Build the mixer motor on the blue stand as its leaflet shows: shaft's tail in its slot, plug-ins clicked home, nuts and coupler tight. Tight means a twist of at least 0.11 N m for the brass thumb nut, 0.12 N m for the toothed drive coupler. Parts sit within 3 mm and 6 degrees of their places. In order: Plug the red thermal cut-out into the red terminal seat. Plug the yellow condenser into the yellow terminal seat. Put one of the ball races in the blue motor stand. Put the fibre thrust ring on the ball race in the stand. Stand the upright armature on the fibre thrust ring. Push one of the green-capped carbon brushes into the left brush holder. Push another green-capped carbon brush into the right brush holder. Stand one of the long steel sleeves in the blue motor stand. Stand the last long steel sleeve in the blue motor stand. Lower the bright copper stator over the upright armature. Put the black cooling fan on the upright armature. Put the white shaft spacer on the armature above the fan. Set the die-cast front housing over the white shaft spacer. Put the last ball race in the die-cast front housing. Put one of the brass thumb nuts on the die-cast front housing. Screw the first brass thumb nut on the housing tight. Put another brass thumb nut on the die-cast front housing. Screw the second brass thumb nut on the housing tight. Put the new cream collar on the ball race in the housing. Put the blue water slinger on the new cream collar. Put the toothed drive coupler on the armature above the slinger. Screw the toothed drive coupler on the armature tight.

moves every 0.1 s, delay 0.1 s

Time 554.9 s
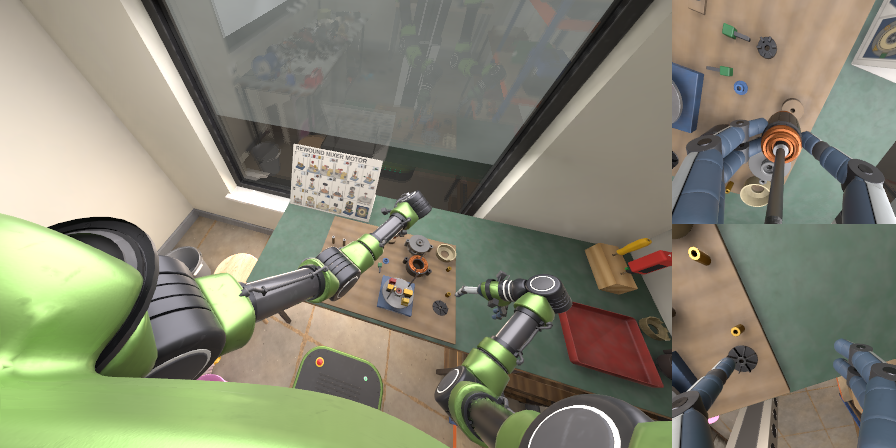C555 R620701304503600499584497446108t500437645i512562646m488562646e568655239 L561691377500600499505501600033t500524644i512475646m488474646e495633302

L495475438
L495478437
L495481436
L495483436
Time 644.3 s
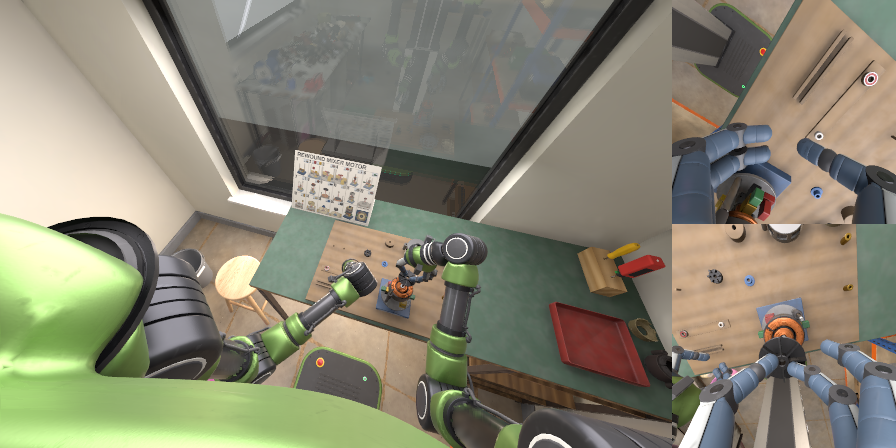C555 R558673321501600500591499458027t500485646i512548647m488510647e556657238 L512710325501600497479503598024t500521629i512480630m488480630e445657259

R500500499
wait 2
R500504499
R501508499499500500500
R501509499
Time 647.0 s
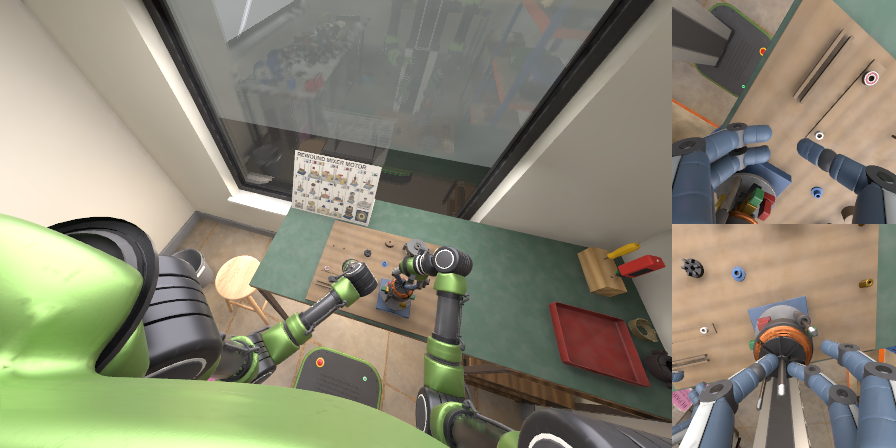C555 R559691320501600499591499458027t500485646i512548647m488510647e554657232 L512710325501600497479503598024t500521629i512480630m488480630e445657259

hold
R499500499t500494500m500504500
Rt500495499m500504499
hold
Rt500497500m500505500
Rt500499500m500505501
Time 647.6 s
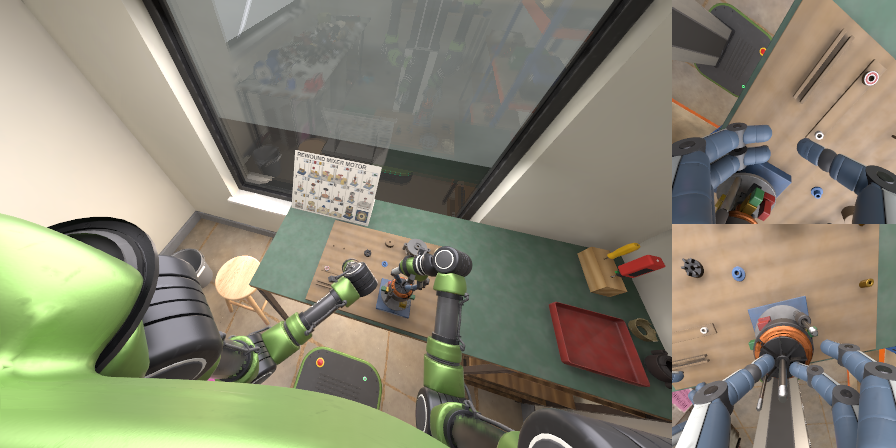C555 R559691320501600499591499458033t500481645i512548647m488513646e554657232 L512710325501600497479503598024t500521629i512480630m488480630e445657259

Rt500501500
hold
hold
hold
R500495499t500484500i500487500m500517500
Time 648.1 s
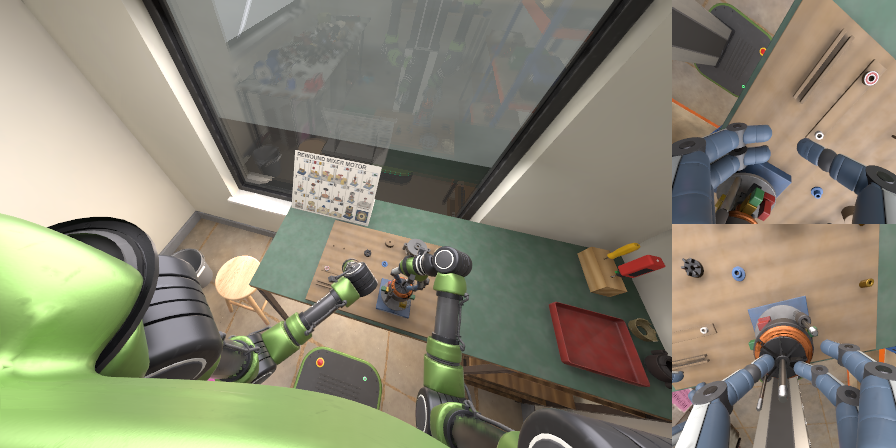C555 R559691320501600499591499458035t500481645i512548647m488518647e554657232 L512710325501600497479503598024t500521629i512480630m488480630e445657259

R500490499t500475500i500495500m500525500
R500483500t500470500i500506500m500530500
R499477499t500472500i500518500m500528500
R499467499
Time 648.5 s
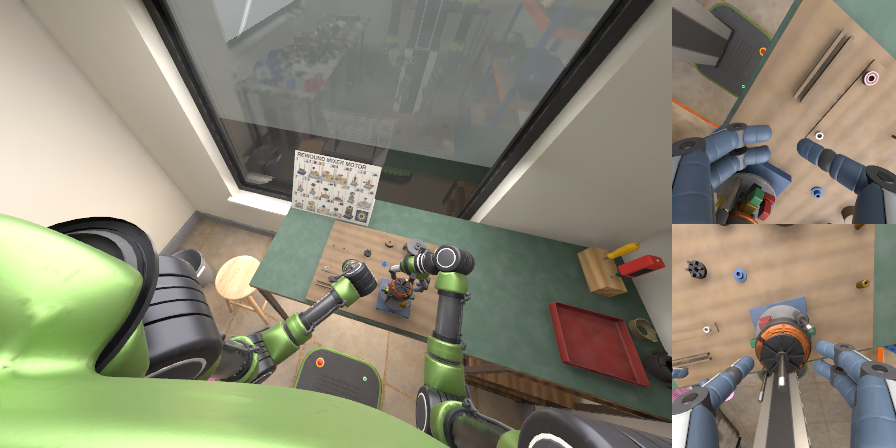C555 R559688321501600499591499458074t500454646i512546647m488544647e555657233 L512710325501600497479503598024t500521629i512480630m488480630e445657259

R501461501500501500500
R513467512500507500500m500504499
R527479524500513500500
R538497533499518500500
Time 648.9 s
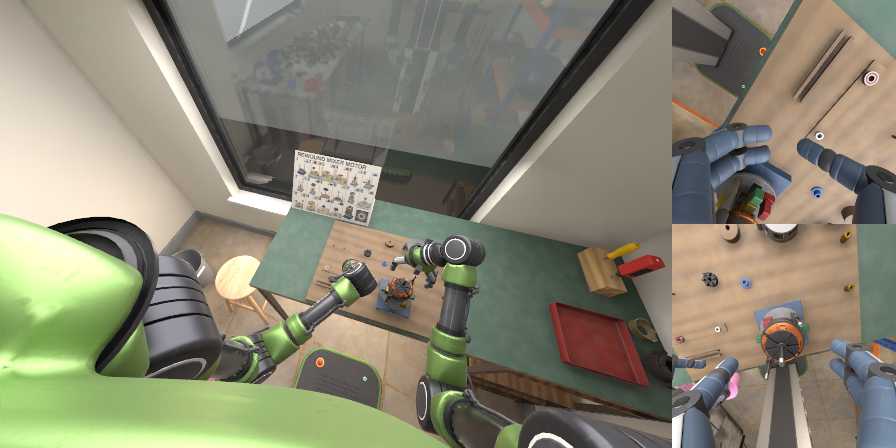C555 R561676323501600500589499454101t500440646i512558647m488558647e556657238 L512710325501600497479503598024t500521629i512480630m488480630e445657259

R543511538500520499500 L500500501500501500500
R544521539500521499500 L503502507500504499500
R544526538500522499500 L505506515501509497500
R544528537500522499500 L509514525501515495500
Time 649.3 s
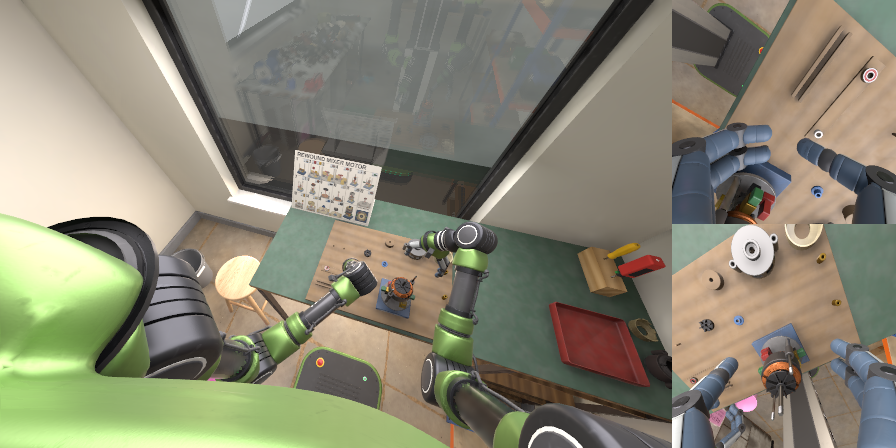C555 R576680336501600498575498434101t500440646i512558647m488559646e560655248 L513710326502600497481504598024t500521629i512480630m488480630e445657259

R543529537500522498500 L511521532502520494500
R541528535500520498500 L512523534502522493500
R537527532500518498500 L511523531502520493500
R529522525501514499500 L508520524501516494500
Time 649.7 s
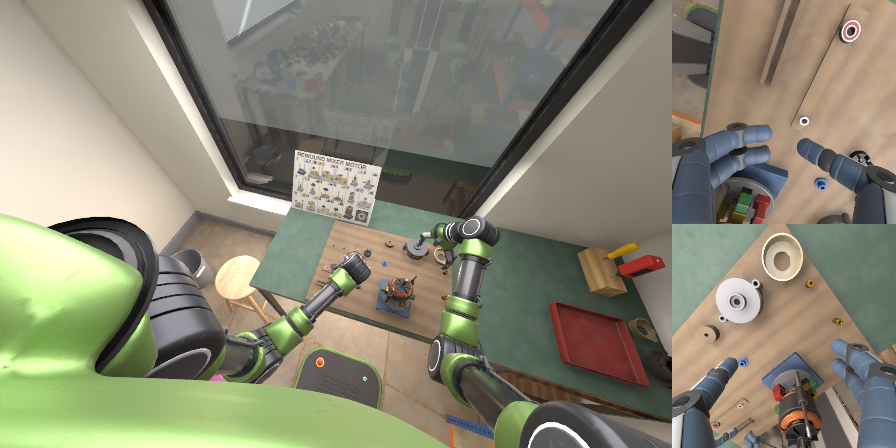C555 R591690348501600496556497417101t500440646i512558647m488559646e566652257 L517717337507600497504503600024t500521629i512480630m488480630e449657261

R521516518501510499500 L505517516501512496500
R512509510501506499500 L502510508501507497500
hold
hold
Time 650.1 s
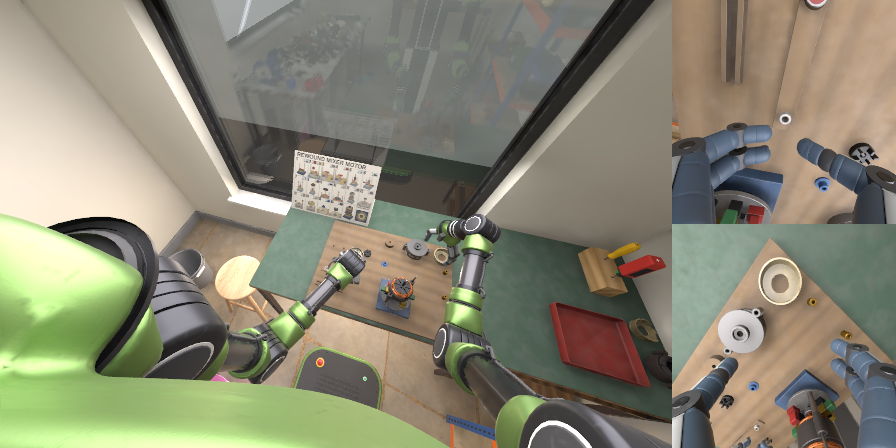C555 R598695354501600496546496411101t500440646i512558647m488559646e569649262 L519723342512599496518502598024t500521629i512480630m488480630e451657264

hold
hold
hold
L499506499
L499513499
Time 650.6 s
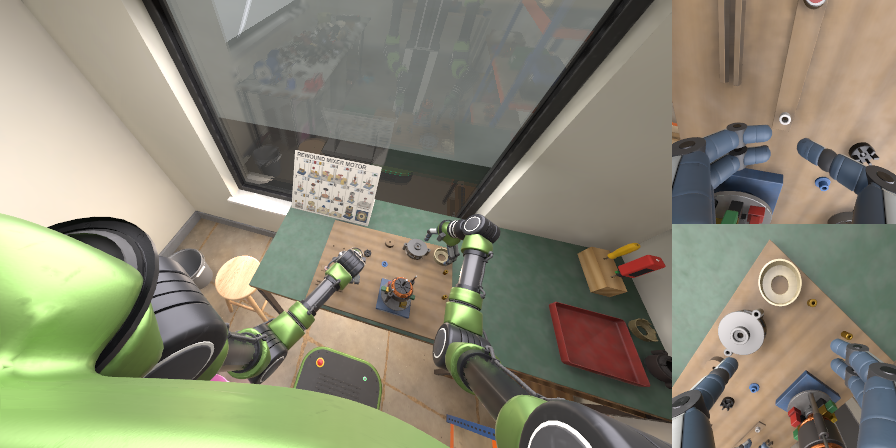C555 R598696355502600497546496411101t500440646i512558647m488559646e569649263 L519723342512599496518502598024t500521629i512480630m488480630e451657264

L499517499
L500516499
L500513499
L500510499
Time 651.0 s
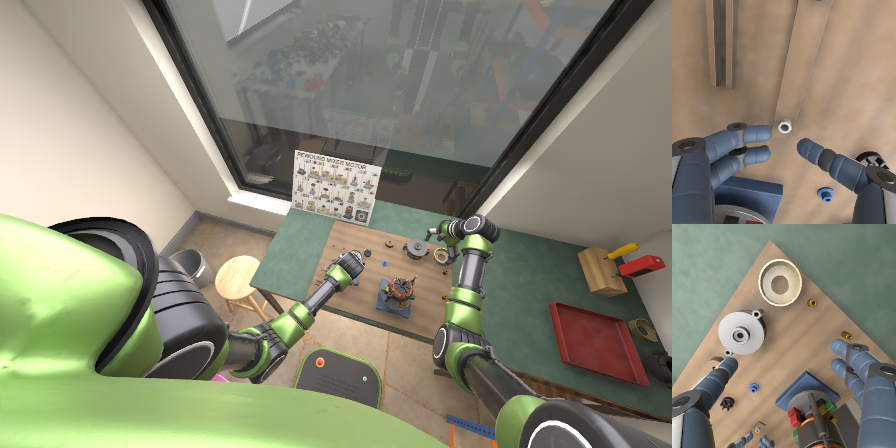C555 R598696355502600497546496411101t500440646i512558647m488559646e569649262 L519728342512599496518502598024t500521629i512480630m488480630e451657264

L500507500
L499505499
L499503499
hold
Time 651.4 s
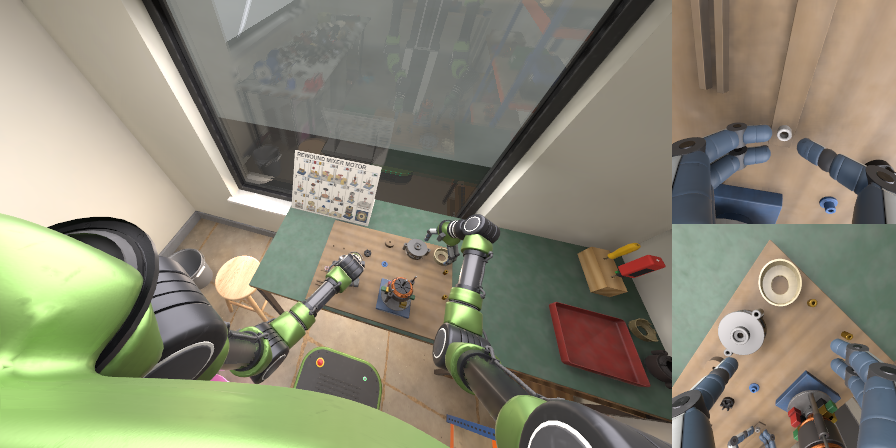C555 R598696355502600497546496411101t500440646i512558647m488559646e569649262 L519731342512599496518502598024t500521629i512480630m488480630e452657265

hold
hold
Lt500496500i500504500m500504500
Lt500495500i500505500m500505500
Lt500495500
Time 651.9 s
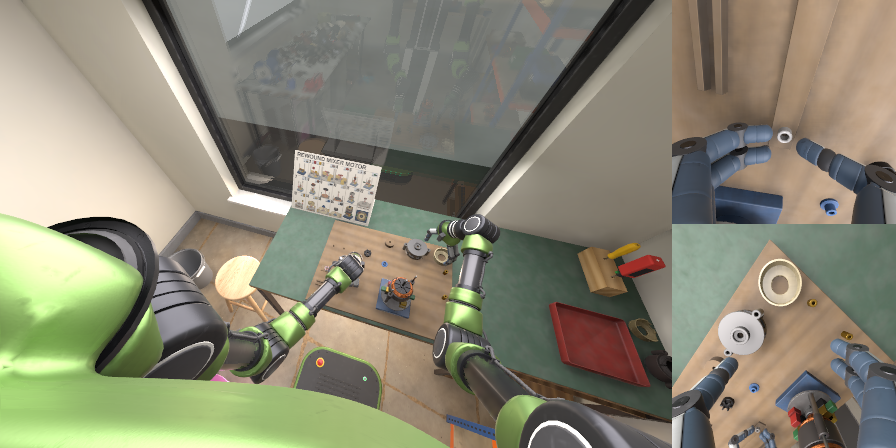C555 R598696355502600497546496411101t500440646i512558647m488559646e569649262 L519731342512599496518502598020t500519629i512482630m488482630e452657265

Lt500495500i500505500m500505500
Lt500495500i500505500m500505500
Lt500495500i500505500m500505500
Lt500495500i500505500m500505500
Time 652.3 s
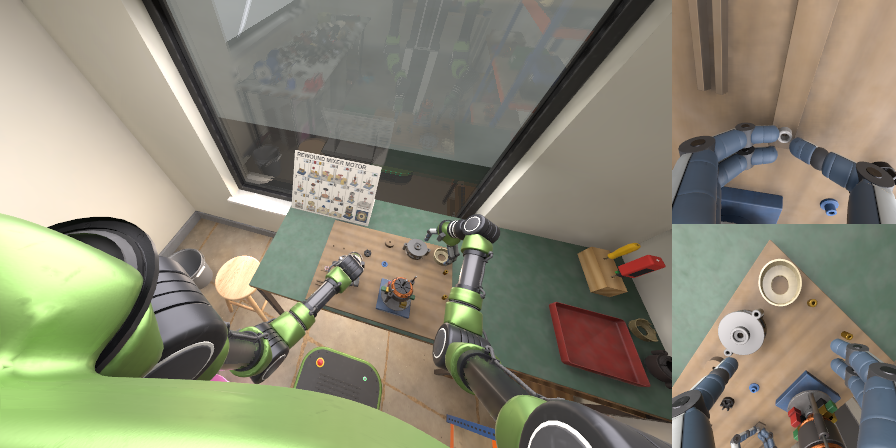C555 R598696355502600497546496411101t500440646i512558647m488559646e569649262 L519731342512599496518502598008t500513629i512488630m488488630e452657265

Lt500495500i500505500m500505500
Lt500501500i500499500m500505500
Li500500499m500505500
Lt500497498i500503498m500500499
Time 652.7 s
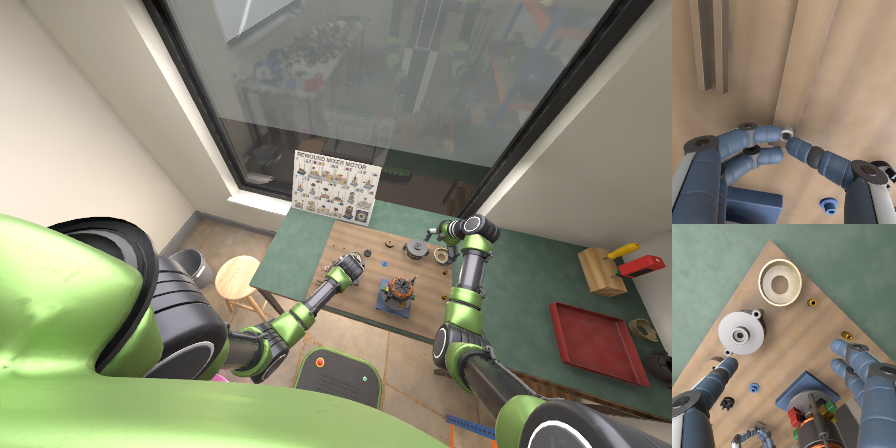C555 R598696355502600497546496411101t500440646i512558647m488559646e569649263 L519731342512599496518502598003t500511630i512489631m488493631e452657265

Lt500495498m500499499
hold
hold
L499496499i500504498
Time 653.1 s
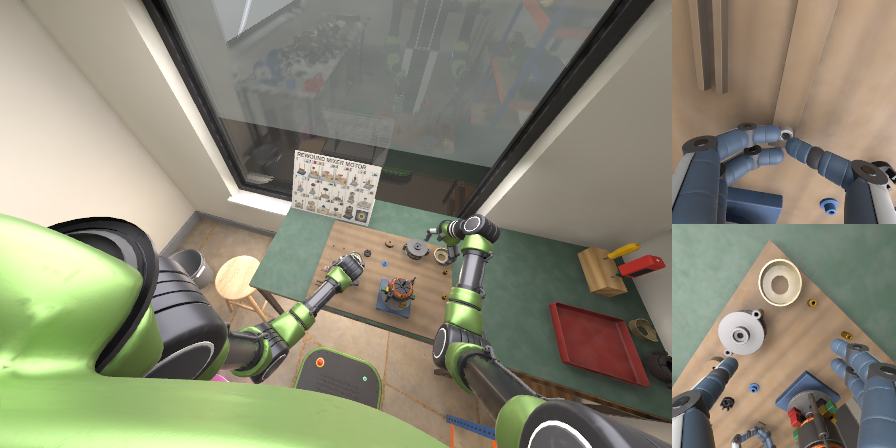C555 R598696355502600497546496411101t500440646i512558647m488559646e569649262 L519731342512599496518502598002t500510630i512488631m488493630e452657265

L500490499
L501479499
L502467498
L506454495i500501500m500501500
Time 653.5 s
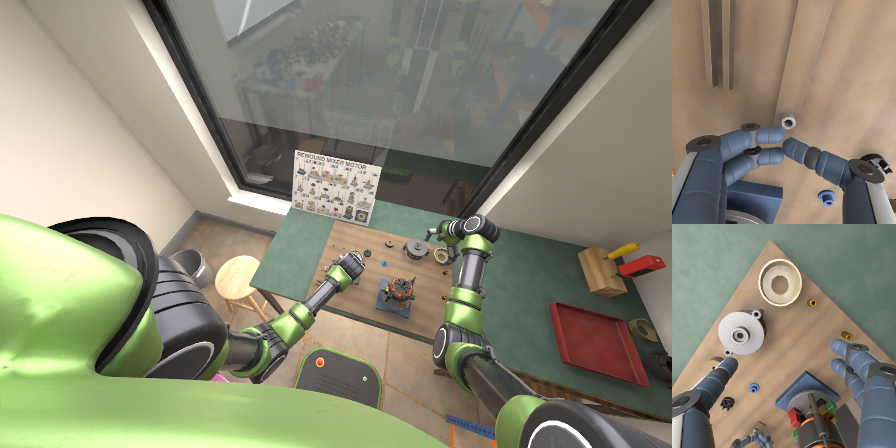C555 R598696355502600497546496411101t500440646i512558647m488559646e569649262 L519727342512599496518501598000t500507628i512492629m488493630e451657264

L511445492i500501500
L517442488t500499500
L523442485i500501500
L528445483
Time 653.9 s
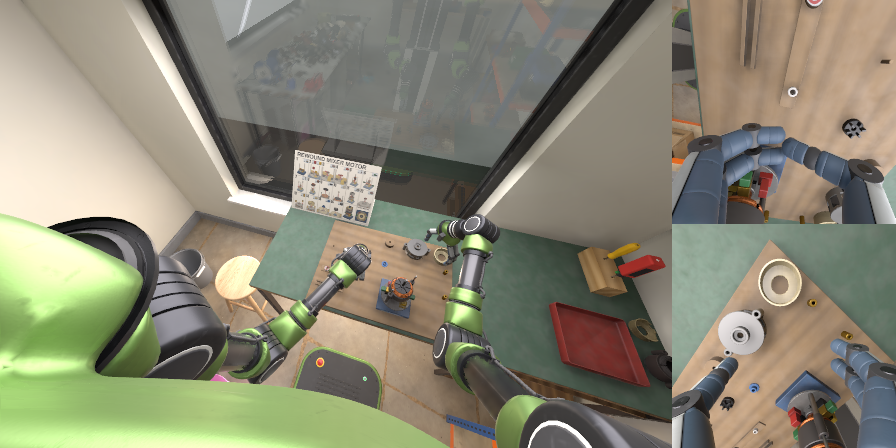C555 R598696355502600497546496411101t500440646i512558647m488559646e569649262 L524709339512599497518501598000t500506628i512493629m488494630e451657264

L533447480i500501500m500501500
L537451478t500499500
L540454476
L530468481i500501500
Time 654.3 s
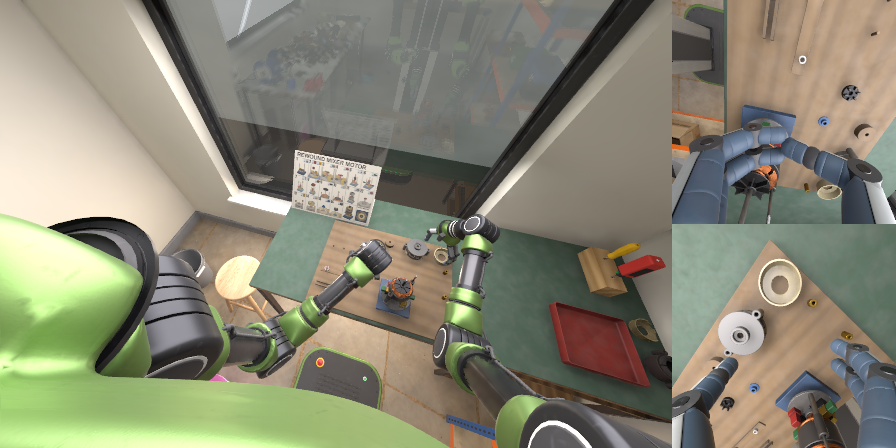C555 R598696355502600497546496411101t500440646i512558647m488559646e569649262 L535691333512599497518501598000t500506628i512493629m488494630e456657267

Lm500501500
hold
Lt500499500
hold
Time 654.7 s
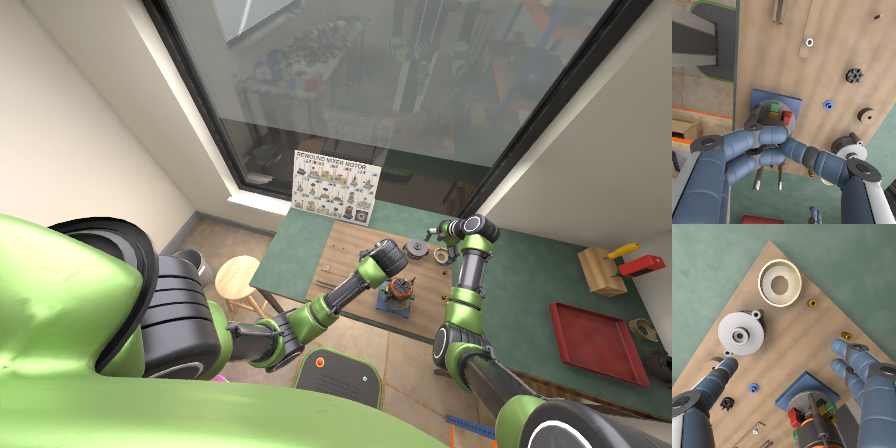C555 R598696355502600497546496411101t500440646i512558647m488559646e569649263 L541685329512599496518501598000t500506628i512494629m488495630e461656270

L494503502t500501500i500499500m500499500
L489509505t500507501i500493501m500493501
L481520510t500514501i500488501m500487501
L474532514t500514501i500488501m500487501
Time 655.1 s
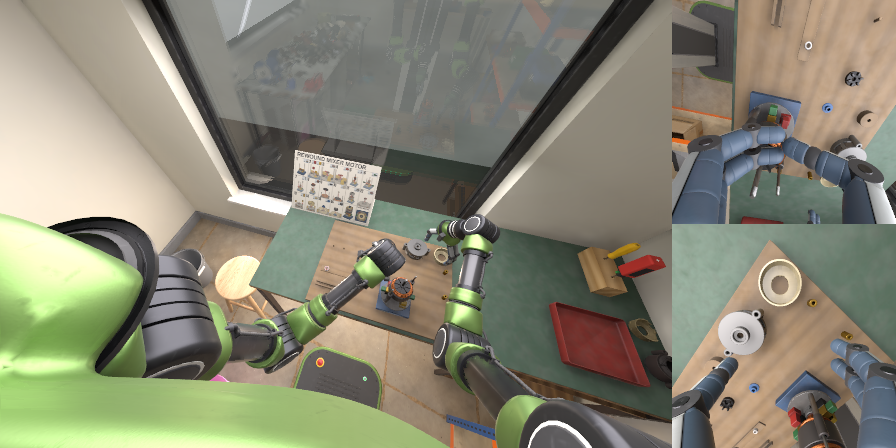C555 R598696355502600497546496411101t500440646i512558647m488559646e569649262 L539687330512599496518502598001t500509629i512490630m488491630e461656269

L468541517m500491500
L466545517
L467546517i500498500
L468547516
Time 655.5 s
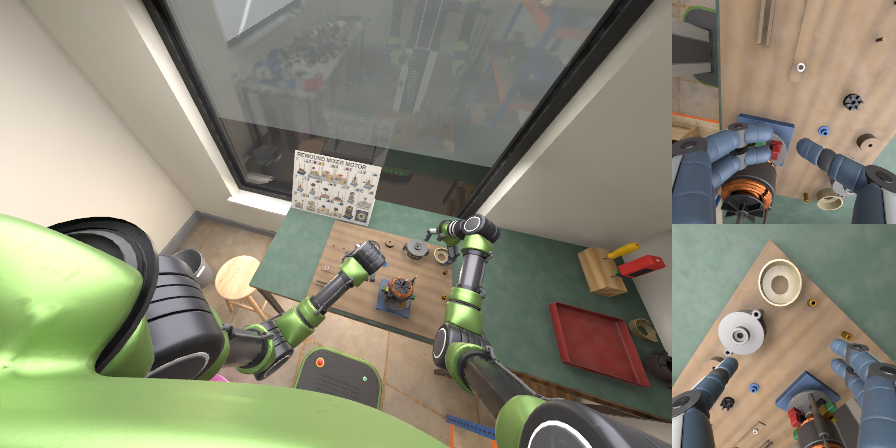C555 R598696355502600497546496411101t500440646i512558647m488559646e569649262 L529701336512599496518502598023t500521630i512481631m488480631e455657266

L472546515
L475542513
L481535510
L486528507
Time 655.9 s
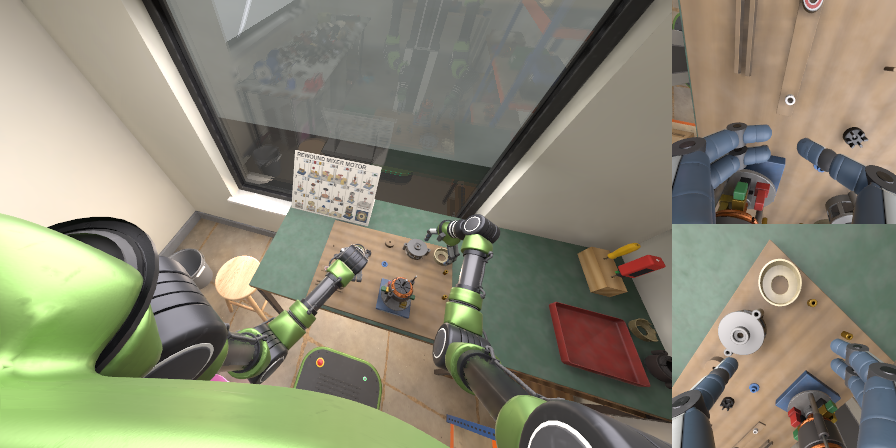C555 R598696355502600497546496411101t500440646i512558647m488559646e569649262 L520716342512599496518502598024t500521630i512480631m488480631e451657264

L492519504
L496510501
hold
hold
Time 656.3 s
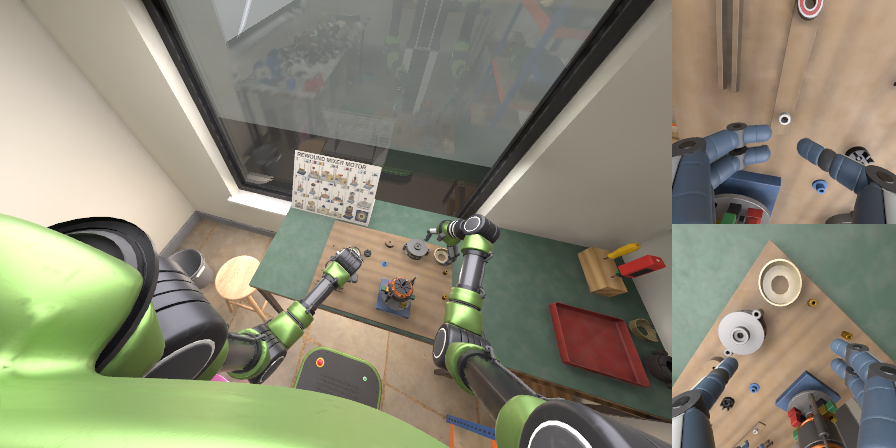C555 R598696355502600497546496411101t500440646i512558647m488559646e569649262 L517723343512599496518502598024t500521630i512480631m488480631e450657264

hold
L499506499
L499513499500499500500
L499517499
L499516499
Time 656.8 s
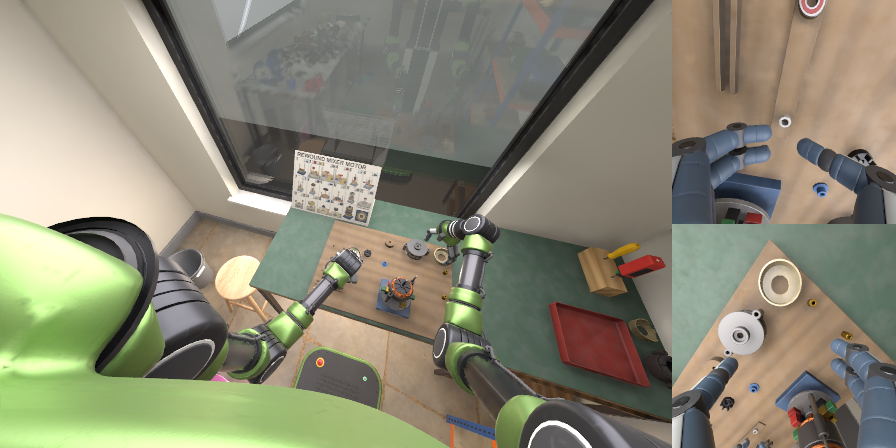C555 R598696355502600497546496411101t500440646i512558647m488559646e569649262 L517725343512599496518502598024t500521630i512480631m488480631e450657264

L499514499
L500510499
L500507499
L500505499
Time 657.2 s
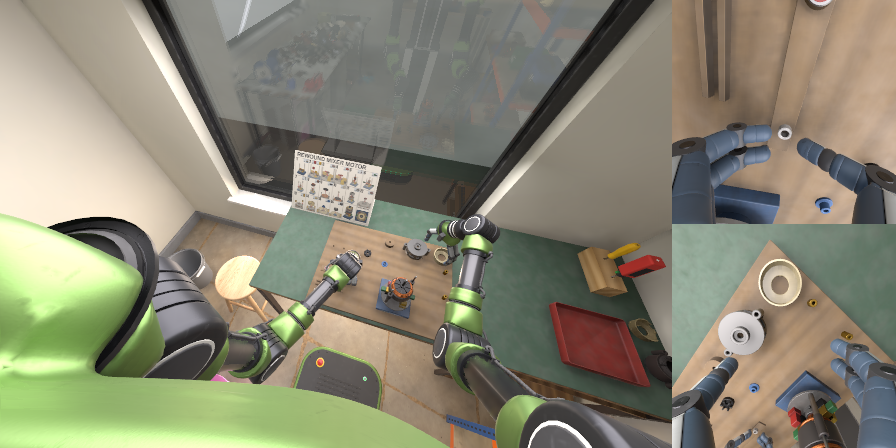C555 R598696355502600497546496411101t500440646i512558647m488559646e569649262 L517730343512599496517502598024t500521630i512480631m488480631e451657264

hold
hold
hold
Lt500496500i500504500m500504500
Lt500495500i500505500m500505500
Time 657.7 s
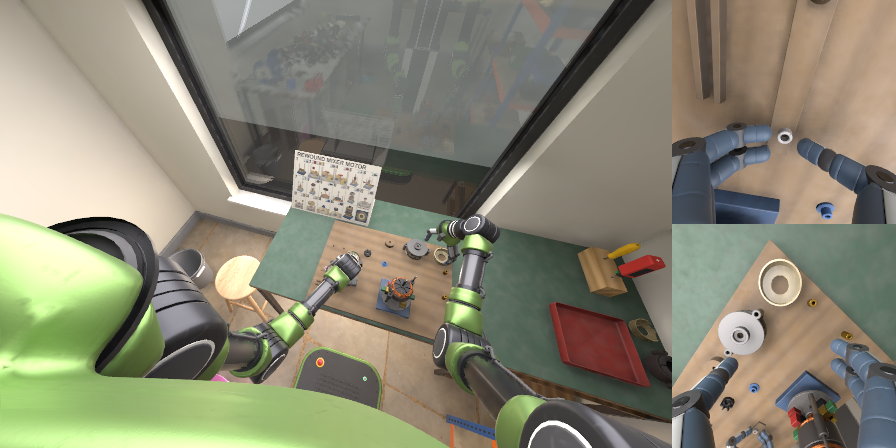C555 R598696355502600497546496411101t500440646i512558647m488559646e569649262 L517732343512599496517502598024t500521630i512480631m488480631e451657265

Lt500495500i500505500m500505500
Lt500495500i500505500m500505500
Lt500495500i500505500m500505500
Lt500495500i500505500m500505500
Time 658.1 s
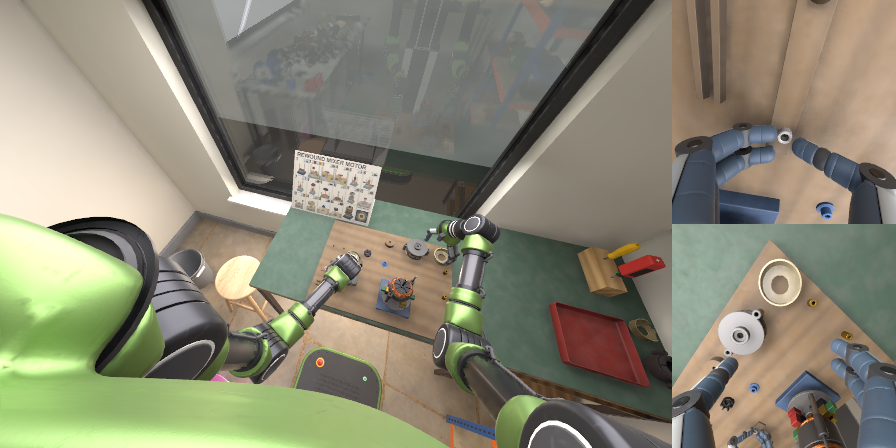C555 R598696355502600497546496411101t500440646i512558647m488559646e569649262 L517731343512599496517502598013t500516630i512485631m488485631e451657265

Lt500495500i500505500m500505500
Lt500499500i500501500m500505500
Lt500501500m500505500
Lt500498499i500502499m500500499
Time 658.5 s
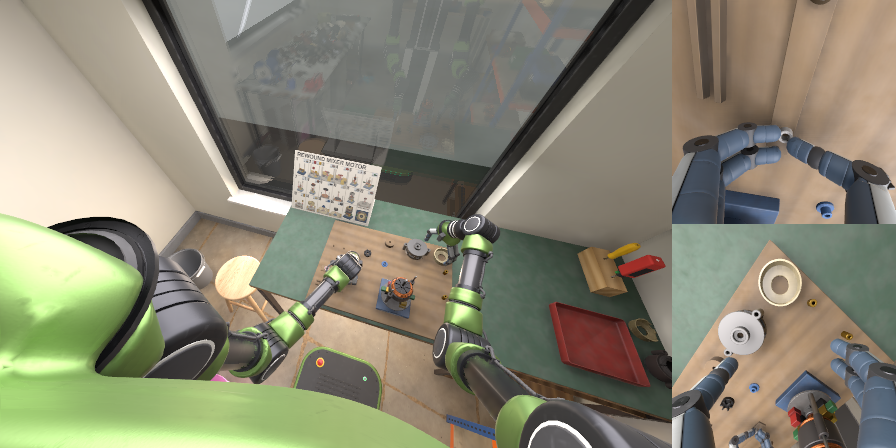C555 R598696355502600497546496411101t500440646i512558647m488559646e569649262 L517731343512599496517502598004t500511630i512488632m488491631e451657265

Lt500496498i500503498m500500499
Lm500500499
Li500504498
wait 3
L499498499
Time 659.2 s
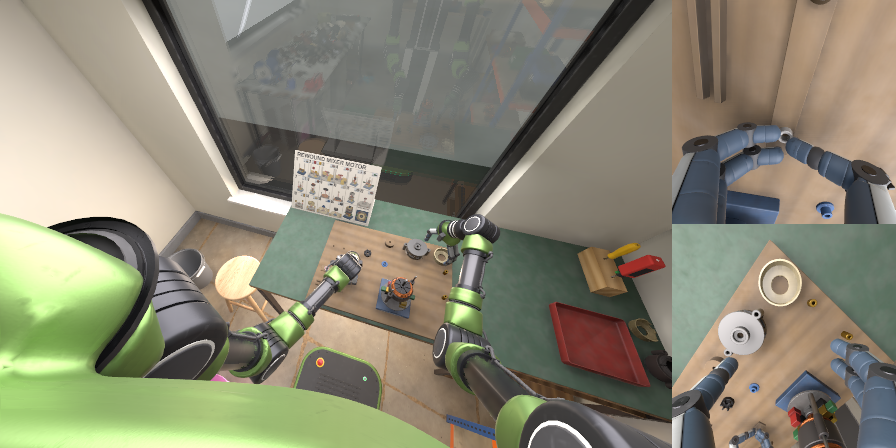C555 R598696355502600497546496411101t500440646i512558647m488559646e569649262 L517731343512599496517502598003t500510629i512488631m488493630e451657265

L499496499
L499493499
L499491499t500498499
L499493499
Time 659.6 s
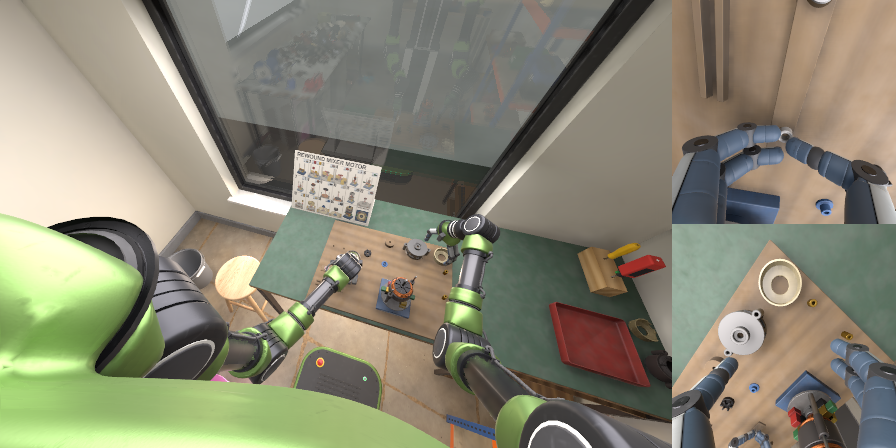C555 R598696355502600497546496411101t500440646i512558647m488559646e569649262 L517730343512599496517502599003t500510629i512488631m488493630e451657264

hold
hold
hold
L501487499
L502473498
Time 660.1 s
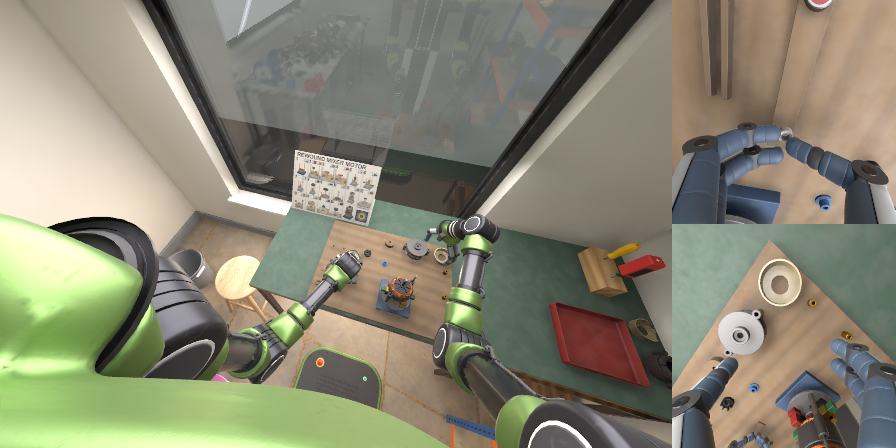C555 R598696355502600497546496411101t500440646i512558647m488559646e569649262 L517729343512599496517502598003t500510629i512488631m488493630e451657264

L506456495
L511446492
L518440488
L524440485
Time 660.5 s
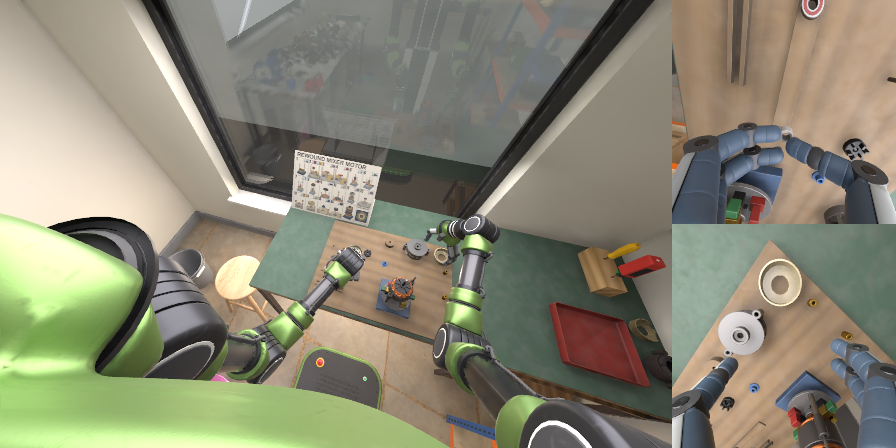C555 R598696355502600497546496411101t500440646i512558647m488559646e569649262 L519716342512599496517501599002t500510629i512489631m488493630e450657263

L530444481
L535447479
L539451476
L542455474
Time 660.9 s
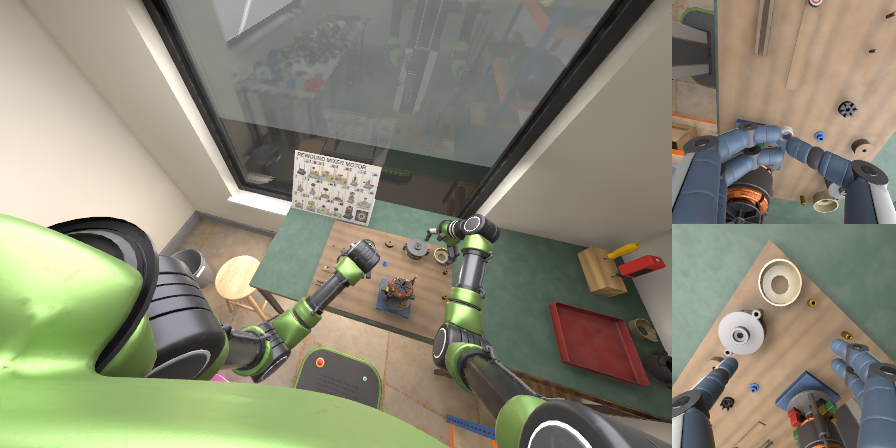C555 R598696355502600497546496411101t500440646i512558647m488559646e569649263 L528697336512599497517501599002t500510629i512489631m488493630e454657266

L545459472
L547463472
L547470472
L544478473500501500500
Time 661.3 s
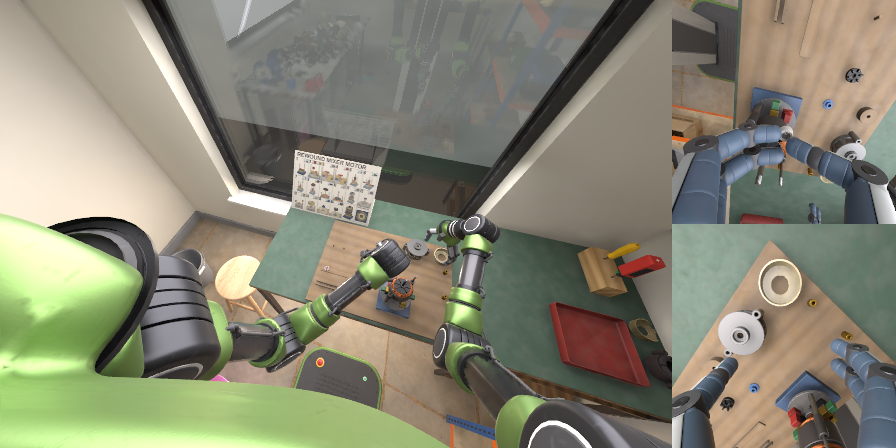C555 R598696355502600497546496411101t500440646i512558647m488559646e569649262 L544682327512599497517501599002t500510629i512489631m488493630e464655270

L536489478
L526499483
L514503490
hold
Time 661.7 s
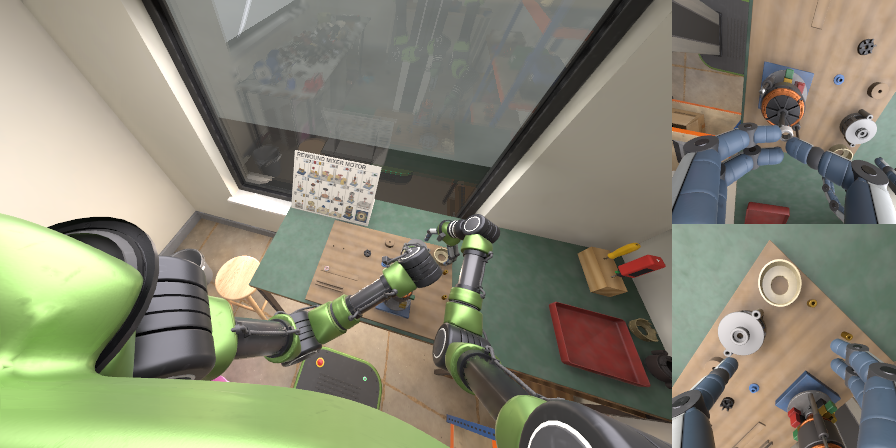C555 R598696355502600497546496411101t500440646i512558647m488559646e569649262 L557677319512599497518501598002t500510629i512489631m488493630e473653272

hold
hold
hold
L498503500
